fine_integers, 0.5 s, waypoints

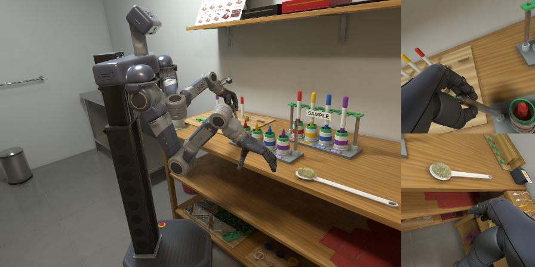R 481 -321 130, 0 0 -100, 100 0 0, 96, tips 15 -12 123, 21 106 124, 4 106 125, -13 107 122, -28 104 102. L 433 252 186, 23 -12 -97, -57 -82 -4, 6, tips 15 -35 124, 24 -56 126, 5 -57 125, -10 -43 56, -22 -42 51. Base. Camera 383 -1173 602, -10 93 -36, 99 7 -9
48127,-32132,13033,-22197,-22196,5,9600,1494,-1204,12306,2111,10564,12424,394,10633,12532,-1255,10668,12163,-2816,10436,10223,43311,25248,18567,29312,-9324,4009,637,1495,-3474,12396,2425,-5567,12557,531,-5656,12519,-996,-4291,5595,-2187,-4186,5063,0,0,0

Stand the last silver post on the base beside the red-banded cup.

48122,-32147,13030,-22200,-22198,23,9600,1492,-1200,12307,2112,10562,12425,393,10631,12533,-1256,10666,12164,-2816,10434,10224,45653,23675,18285,29979,-9578,1395,0,1689,-5042,11866,2189,-4615,12181,535,-4968,12192,-1007,-4313,5585,-2151,-4188,5053,-14,18,-2
